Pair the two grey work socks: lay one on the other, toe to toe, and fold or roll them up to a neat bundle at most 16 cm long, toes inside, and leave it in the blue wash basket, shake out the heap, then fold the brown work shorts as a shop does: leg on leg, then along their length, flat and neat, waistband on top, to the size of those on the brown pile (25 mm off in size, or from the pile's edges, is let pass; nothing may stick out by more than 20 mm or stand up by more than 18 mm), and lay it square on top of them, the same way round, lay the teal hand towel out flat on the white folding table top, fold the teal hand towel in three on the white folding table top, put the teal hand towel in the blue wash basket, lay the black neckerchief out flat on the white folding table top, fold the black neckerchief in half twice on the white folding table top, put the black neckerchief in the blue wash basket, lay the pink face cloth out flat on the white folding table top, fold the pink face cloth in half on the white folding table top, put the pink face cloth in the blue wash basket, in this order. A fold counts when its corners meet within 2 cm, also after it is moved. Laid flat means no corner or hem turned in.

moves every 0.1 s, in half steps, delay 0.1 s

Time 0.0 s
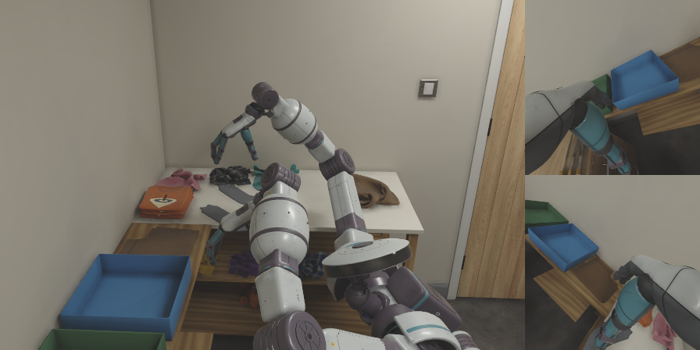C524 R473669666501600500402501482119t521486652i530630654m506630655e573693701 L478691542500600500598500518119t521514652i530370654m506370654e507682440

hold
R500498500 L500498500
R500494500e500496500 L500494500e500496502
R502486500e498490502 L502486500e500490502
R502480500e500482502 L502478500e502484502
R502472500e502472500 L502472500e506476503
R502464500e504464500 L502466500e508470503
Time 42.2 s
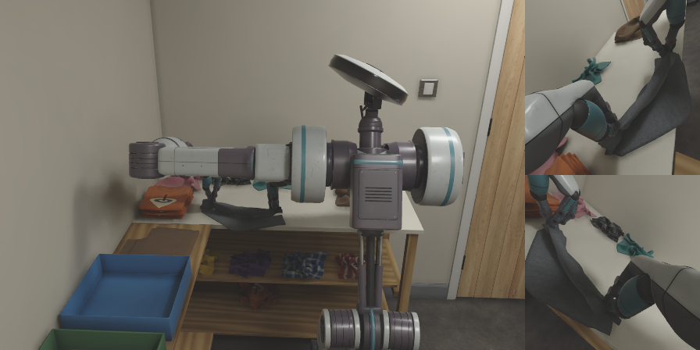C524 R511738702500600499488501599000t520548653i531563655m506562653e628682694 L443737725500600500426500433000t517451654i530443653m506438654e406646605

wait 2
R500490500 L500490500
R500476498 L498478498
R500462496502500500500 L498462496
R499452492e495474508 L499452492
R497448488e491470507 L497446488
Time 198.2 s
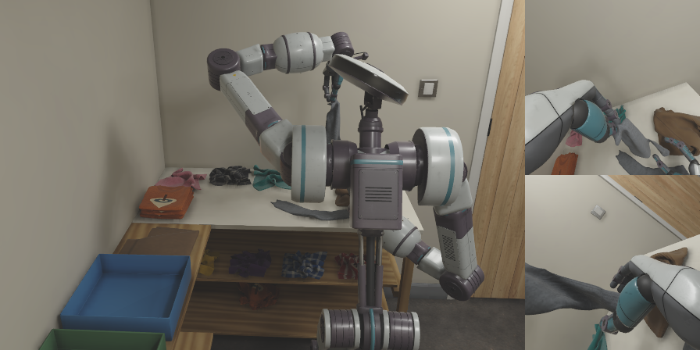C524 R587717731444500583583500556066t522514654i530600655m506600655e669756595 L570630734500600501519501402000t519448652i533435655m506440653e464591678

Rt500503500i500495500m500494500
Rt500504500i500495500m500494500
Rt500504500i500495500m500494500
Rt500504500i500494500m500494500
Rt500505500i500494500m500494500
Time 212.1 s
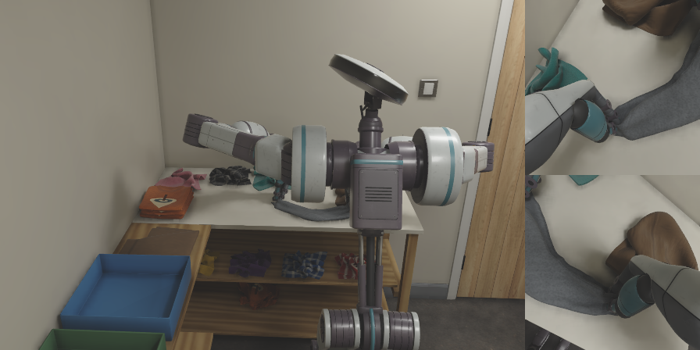C524 R595748714497585447505553585000t520548654i530563655m505560654e701673673 L515748744472586458453450428000t519447652i533435655m506440653e441646675

R503498512 L503500510
R501498510
hold
hold
hold
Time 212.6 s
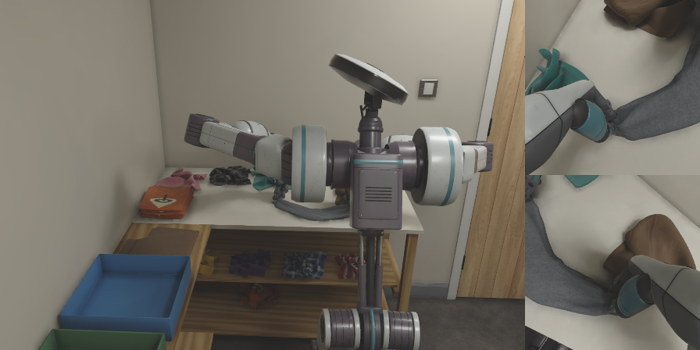C524 R595747716497585447505553585000t520547654i530563655m505560654e700673674 L515748745472586458453450428000t519447652i533435655m506440653e442646675

L500498502
R502498502t504528489i498482492m502494496 Lt505478490i496517492m501503497
Rt502508496i499500498m501508499 L502498504t503497498i496501497m500491501
R502496504t502489499i501516501m500518500 L502498502t502516502i498484501m500481502
R499496506t502484500i503520500m500515500 L500496504t503522502i499479501m500484502
R499494508t501481501i502519499m500517500 L500494504t503521502i499483500m500486501
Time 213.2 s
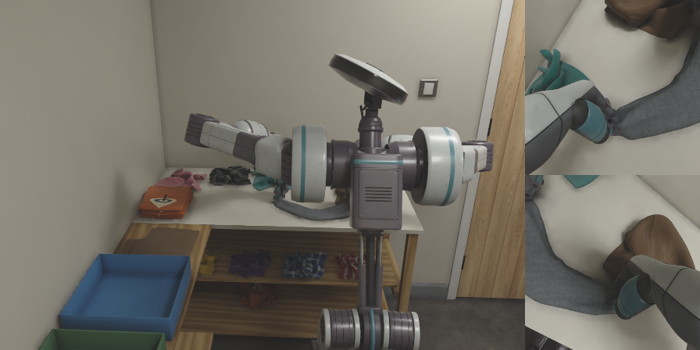C524 R596747716497585447505553585008t521544652i529572655m506573654e700672674 L516747746472586458453450428008t520454652i531426655m506427654e442646676

R499494506t500491501i501509499m500509500 L500494504t501509500i499494499
R501494506i501502500 L502496504t500502500
R501496506t500501500 L502496504i500501500
R502496504i500499500 L502496504t500499500i500501500
R500498504e500492502 Lt500499500
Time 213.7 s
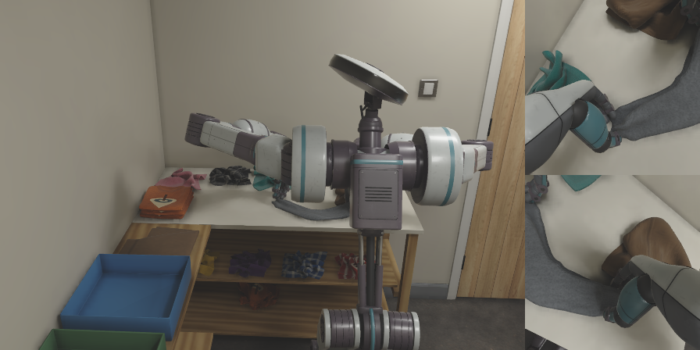C524 R596746718497585447505553585033t521531653i530585655m506584654e700672674 L516746747472586458453450428032t522468653i530416655m506417655e442645676

R500498502 L500498502
hold
hold
hold
hold
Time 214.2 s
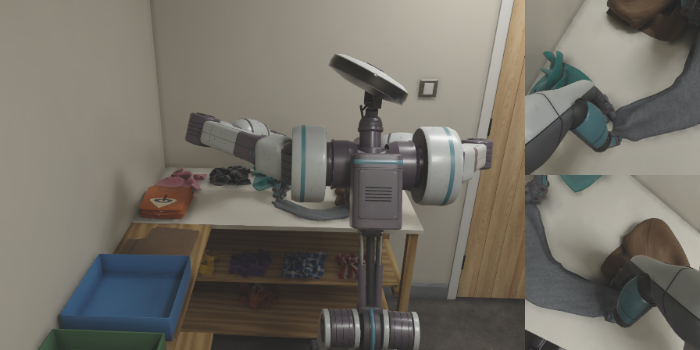C524 R596745718497585447505553585032t521532653i530584654m506584654e700671674 L516746747472586458453450428030t522467653i530416655m506417655e443645676

R502494500504498500500 L498494502502504498500
R504486500506494501500 L498488504504510496500
R506474501512490501500 L495480506507516493500
R506468501516488501500 L495476508509520491500
R508464499518486500500 L493470509511524487500
R510462499520484500500 L491470509513528487500
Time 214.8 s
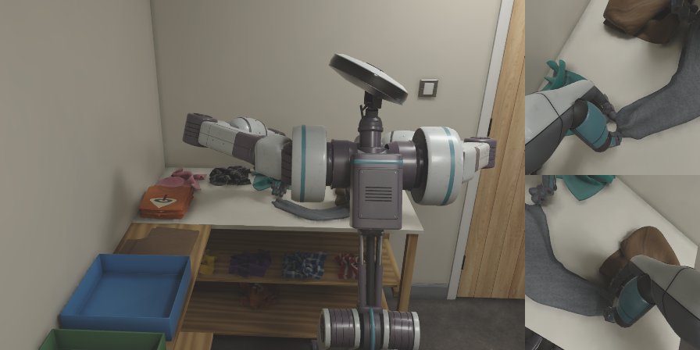C524 R597740719500589455499545589032t521532653i530584654m506584654e704668672 L515741749472590467441456432030t522467653i530416655m506417655e438645672

R512466497520482502500 L491476507511530487500e478496476
R514472497516482501500 L492484503507530487500
R516478495512482503500 L492486503503532488500
R514480495510482505500 L490490501501532490500
R514480495508482505500 L492488503501534490500
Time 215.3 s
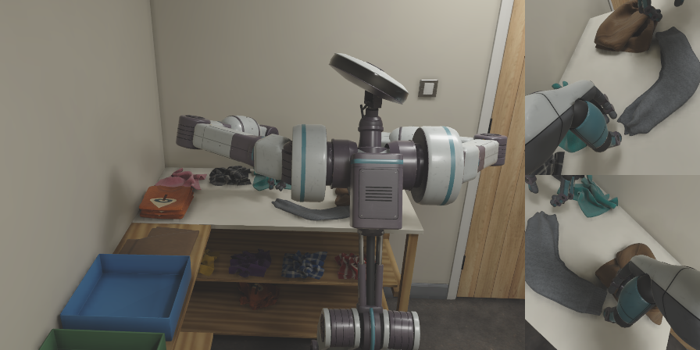C524 R601733718504595469483531594032t521532653i530584654m506584654e711664667 L513736751475595481420469448030t522467653i530416655m506417655e434645667

R516478495508482505500 L492488501499534490500
R517480493508482505500e528484476 L492490499499534490500
R519480492508482503500 L492490501499532490500e498506498
R517480491508482503500 L492490501499532490500e500504500
R519480492508482505500 L490490503501534490500e502504502
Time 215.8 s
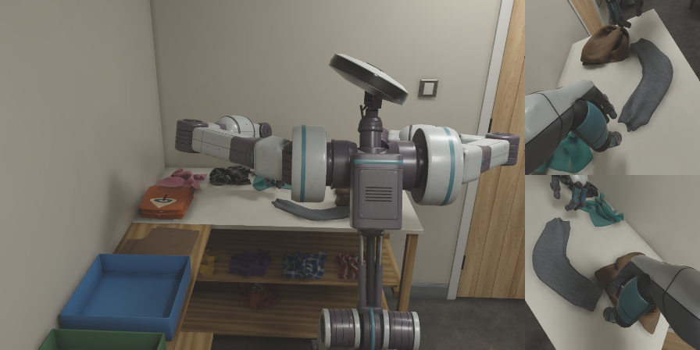C524 R605727717506597477467523592032t521532653i530584654m506584654e718660660 L511733751479597489406477475030t522467653i530416655m506417655e433648667

R519484490508482505500 L490494499499534490500
R521484488508482505500 L492492501499534490500
R519486486508482505500 L492492501499534490500
R522488484508482505500 L490494501501534490500
R522488484508482505500 L490496499501532490500
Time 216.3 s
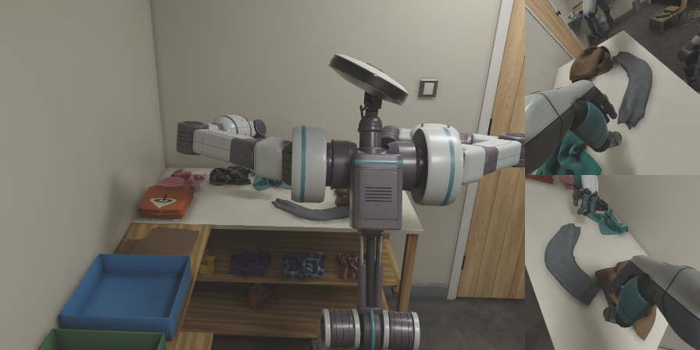C524 R610723714505599486452515586032t521532653i530584654m506584654e726659651 L509731752486599495401486505030t522467653i530416655m506417655e434651668

R522488484508482505500 L490496499499532492500e511504511
R522490482508482505500 L490496501499534492500e515502515
R524492482508484505500 L490496503499534490500
R524496480508484505500 L490500501499534490500
R524496480508482503500 L492498499501532492500
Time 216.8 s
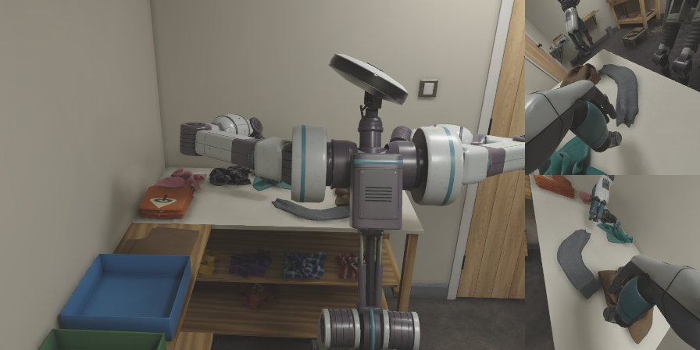C524 R616721710502600494438506578032t521532653i530584654m506584654e733657640 L506730752494600499406495534030t522467653i530416655m506417655e437653670

R524496482508484503500 L492498499501530492500
R520498484506486503500 L492498501501526494500
R515498485504490504500 L494500501498520496500
R511500491502492502500 L496502502498514496500
R506500497
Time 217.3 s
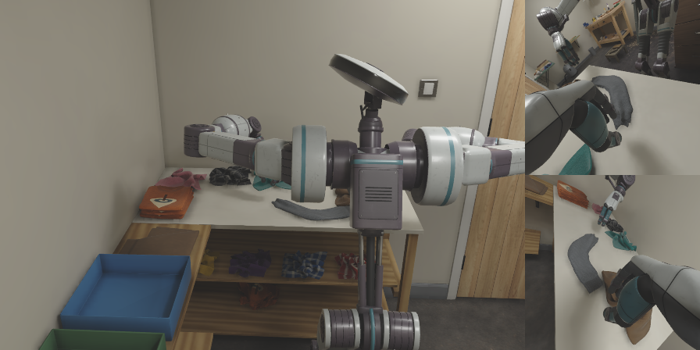C524 R620720706500600500429500570032t521532653i530584654m506584654e738656631 L505730752500600500416500555030t522467653i530416655m506417655e440655673

L500500500500502500500
R500500500
hold
L500502498t500502500i500499500m500498500
L504504496500502500500t500503500i500498500m500497500e500494500
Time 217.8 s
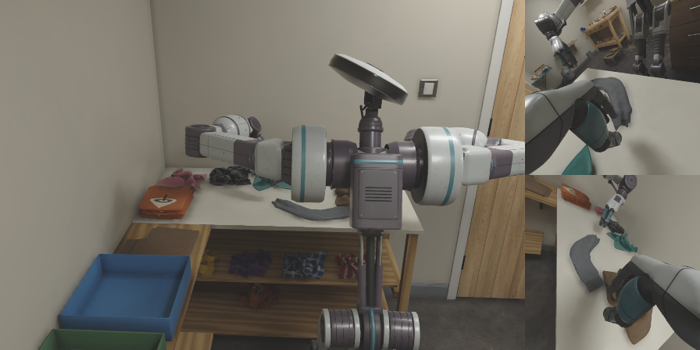C524 R621720706500600500428500569032t521532653i530584654m506584654e738656631 L505730752500600500417500556031t522468653i530416655m506417655e440655673

L511510491500504500500
L519516486500508500500
L524524482500512500500i500499500
L526530480500516500500
L526534480500516500500
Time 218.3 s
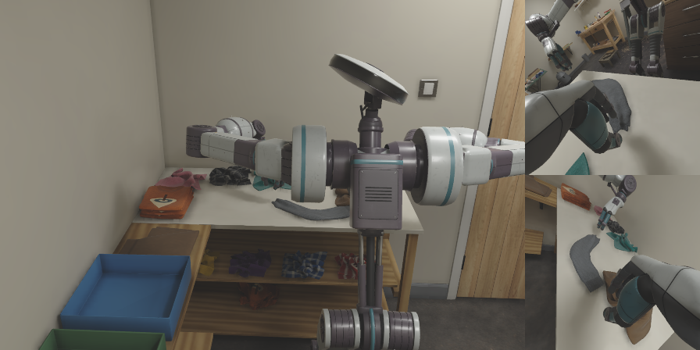C524 R621720706500600500428500570032t521532653i530584654m506584654e738656631 L510735749500600500422500563036t522470653i530414655m506414655e442656674

L522538484500516502500
L515542487500514500500e513514509
L511542489500510500500e511510509
L507538491
L505530494500504500500
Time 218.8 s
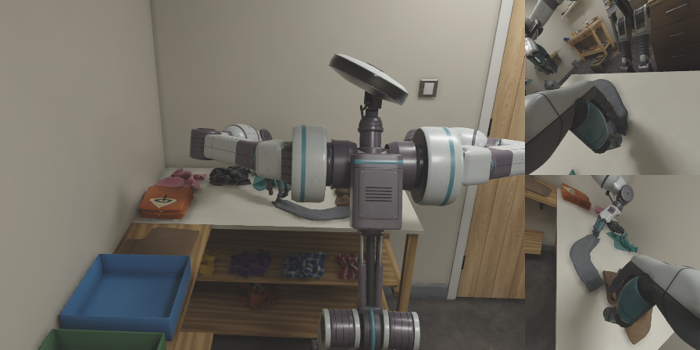C524 R621720706500600500428500569032t521532653i530584654m506584654e738657631 L514745745500600500429500571036t522470653i530414655m506414655e445660677

L502522498
L500510500
L500504500
hold
hold
hold
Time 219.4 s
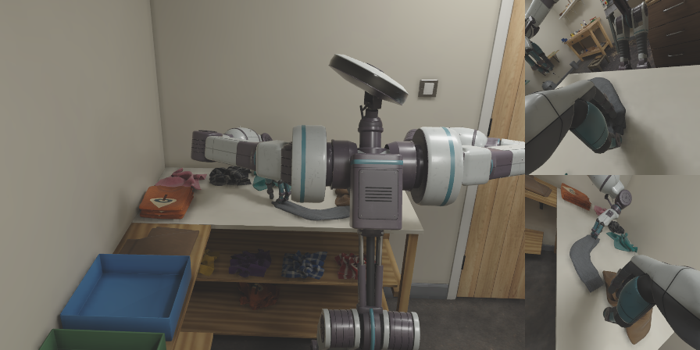C524 R621720706500600500428500570032t521532653i530584654m506584654e738657631 L514748745500600500430500572036t522470653i530414655m506414655e445662677

L498502500
L500504500
L500506500
L500506500
hold
L500504500
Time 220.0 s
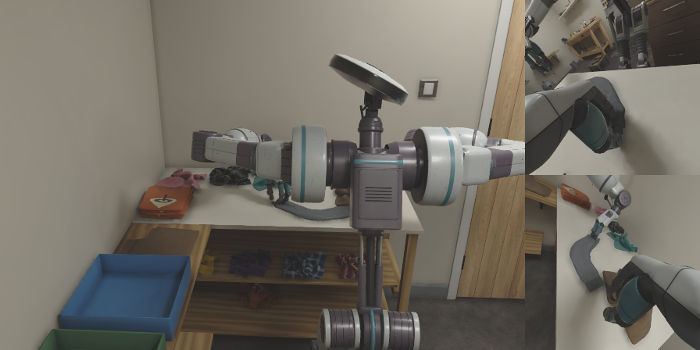C524 R621720706500600500428500570032t521532653i530584654m506584654e738657631 L514749745500600500430500572036t522470653i530414655m506414654e446662677

L500504500
Lm500499500
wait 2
Lt500496500i500504500m500503500
Lt500495500i500506500m500505500
Lt500495500
Lt500496500i500506500m500505500
Lt500496500i500506500m500505500
Lt500496500i500506500m500505500
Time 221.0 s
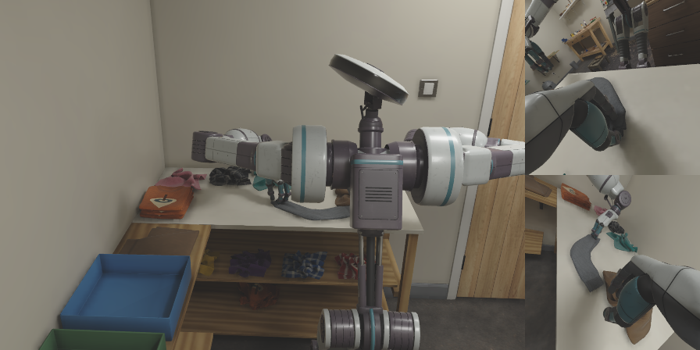C524 R621720706500600500428500570032t521532653i530584654m506584654e738657631 L514749745500600500430500572023t522464653i530421655m506420654e446662677

Lt500496500i500507499m500505500
Lt499496500i500507499m500505500
Lt499496500i500506500m500505500
Lt500496500i500505500m500505500
L498504500t500495500i500505500m500505500
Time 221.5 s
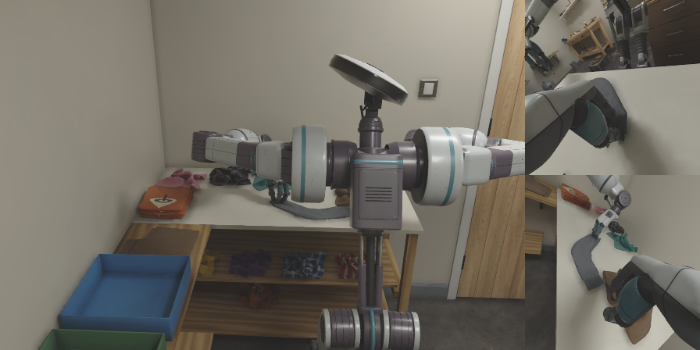C524 R621720706500600500428500570032t521532653i530584654m506584654e738657631 L514749745500600500430500572009t521458653i530430655m506428654e446662677

Lt500495500i500506500m500505500
Lt500495500i500506500m500505500
Lt500495500i500507499m500505500
Lt500495500m500505500
Lt500494500m500505500
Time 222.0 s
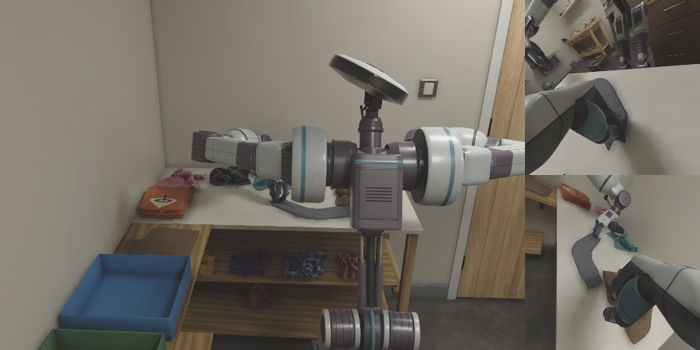C524 R621720706500600500428500570032t521532653i530584654m506584654e738657631 L514749745500600500430500572000t521453654i530437655m506435655e446662677

Lt500492499
Lt501491497i499505498m500503498
Lt502478492i499513495m501507496
L500506502t504467486i498521491m501511494
Lt504464483i498523489m501513493
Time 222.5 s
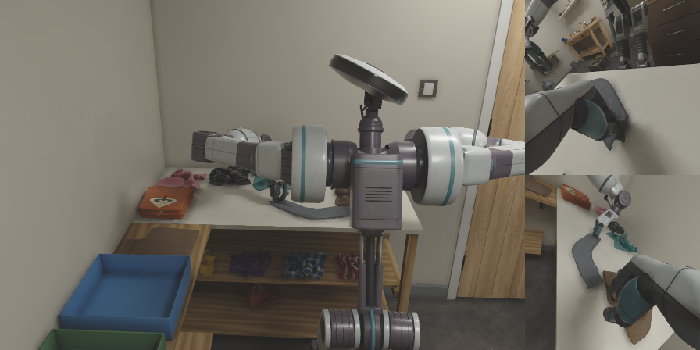C524 R621720706500600500428500570032t521532653i530584654m506584654e738657631 L514749745500600500430500572000t521451654i531440654m506437655e446662677

Lt505464484
hold
Lm502512494
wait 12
L502496498502500502500
L504492496504498502500
L509484493506498505500
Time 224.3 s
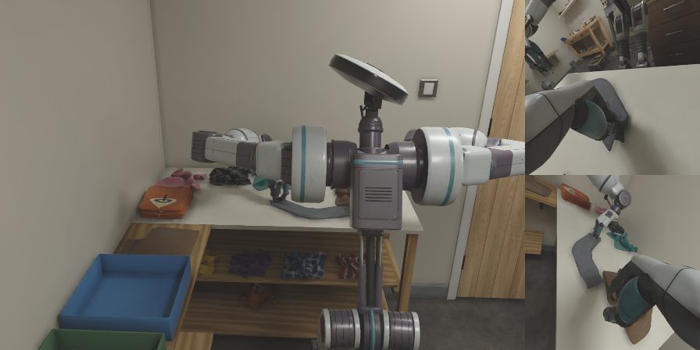C524 R621720706500600500428500570032t521532653i530584654m506584654e738657631 L514749745499600501430498571000t520450654i530440654m505437655e445662677

L513478487505496507500
L518470483507496509500
L520468482509496509500
L522466480509494509500
L522468478509494509500e487474491
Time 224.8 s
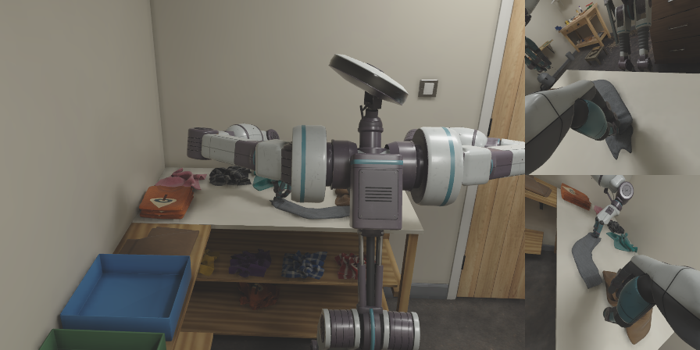C524 R621720706500600500428500570032t521532653i530584654m506584654e738656631 L518742741491599508428488568000t520450654i530440654m505437655e441657674

L522472478509494509500e489472493
L524472478509494509500
L524476476509492511500
L526476476509492511500
L526478474509492511500
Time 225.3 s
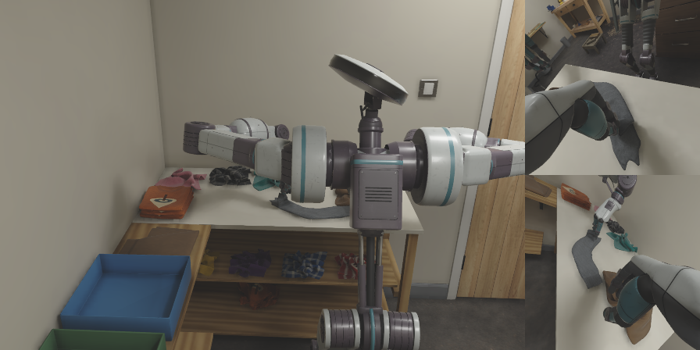C524 R621720706500600500428500569032t521532653i530584654m506584654e738657631 L524735735481597516425475562000t520450654i530440654m505437655e439651673

L526478474509492513500
L529480472509492513500
L531480473509492511500
L526484474509494511500
L522486478507494509500e509482509
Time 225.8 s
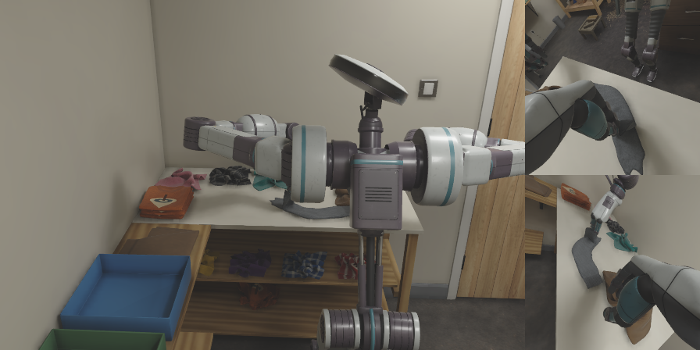C524 R621720706500600500428500569032t521532653i530584654m506584654e738657631 L531729728469593522425462554000t520450654i530440654m505437655e440647674

L518490481505494507500
L513494487504496504500
hold
L502500498
L500500500500500500500
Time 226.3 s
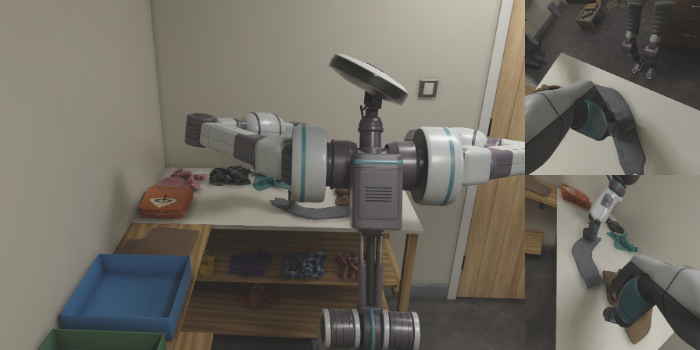C524 R621720706500600500428500569032t521532653i530584654m506584654e738656631 L533728726465591524425458551000t520450654i530440654m505437655e441645675

hold
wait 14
L504502498502498502500
L510504497503496506500
L519508494505496508500
L525512492507494511500
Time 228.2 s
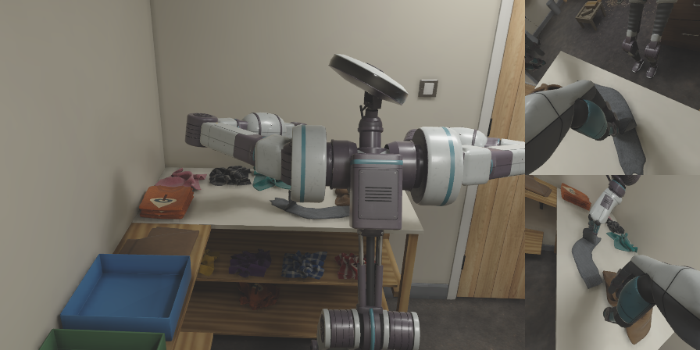C524 R621720706500600500428500570032t521532653i530584654m506584654e738656631 L535728725462589524425455549000t520450654i530440654m505437655e443645677

L527516490507492513500
L529518491509492515500
L531518489509492515500
L531520489509490515500e543496534
L529522491509490515500
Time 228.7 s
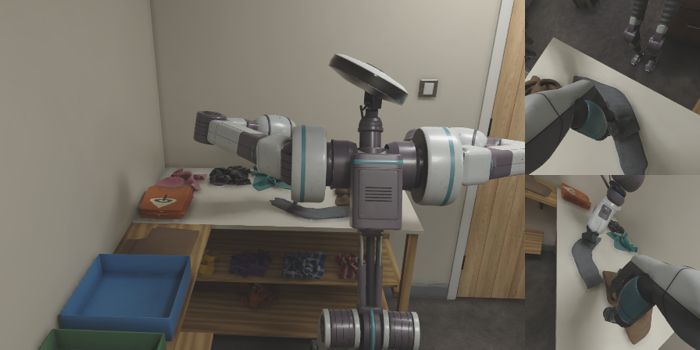C524 R621720706500600500428500570032t521532653i530584654m506584654e738657631 L541732723450582527428443540000t520450654i530440654m505437655e452645684

L529522491509492515500
L529522491509492513500
L527522490507492513500
L525524492505492510500
L525524492505494510500
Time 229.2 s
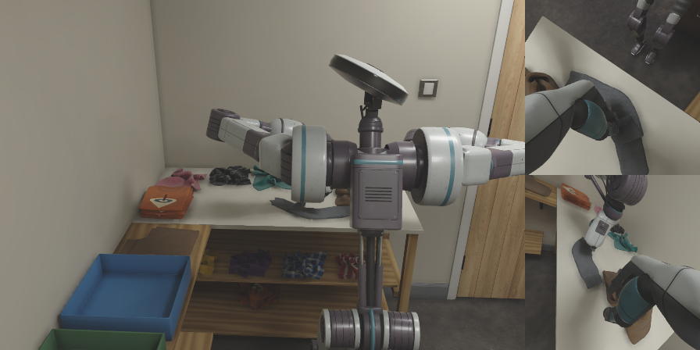C524 R621720706500600500428500570032t521532653i530584654m506584654e738657631 L548738721438573528433432530000t520450654i531440654m505437655e464647692

L525526492505494510500
L525526492505494510500
L521526492503494508500e542508520
L519522494503494508500
L514516497503496506500
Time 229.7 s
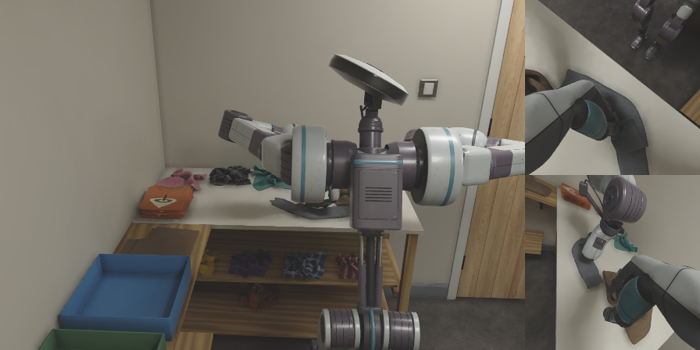C524 R621720706500600500428500570032t521532653i530584654m506584654e738656631 L553744719430566527438425524000t520450654i531440654m505437655e475649698

L510512497502498504500
L504506498
hold
hold
hold
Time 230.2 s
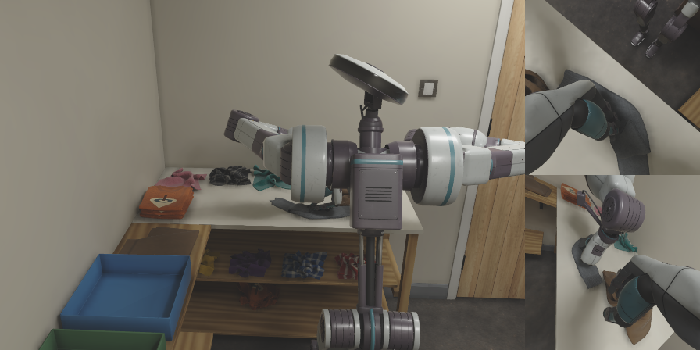C524 R621720706500600500428500570032t521532653i530584654m506584654e738656631 L555746718428564526440423522000t520450654i531440654m505437655e477650699

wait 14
L502500500t505467485i498520491m502511494
Lt503481492i499506497m502501497
L504498498t502505499i500488500m501487500
L504496498t502514499i500480501m501480501
L506496499t501520500i500483501m500483500
